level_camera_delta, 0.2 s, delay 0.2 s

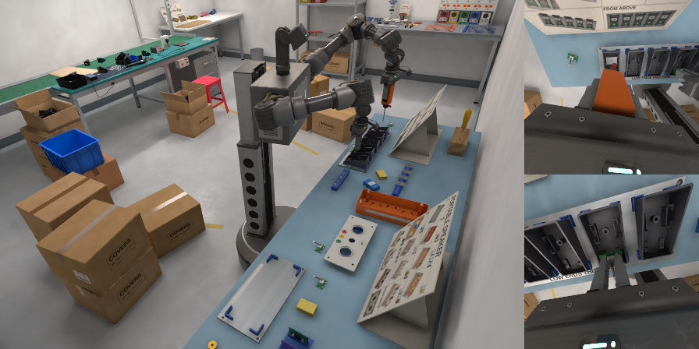R 441 871 1460, 0 100 -1, -54 -1 -84, 12. L 622 687 1651, 0 100 0, -75 0 -66, 42. Base. Camera 931, -3 57 82, 100 6 0

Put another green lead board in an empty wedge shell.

R498514501501500500488 L500499500500500500490
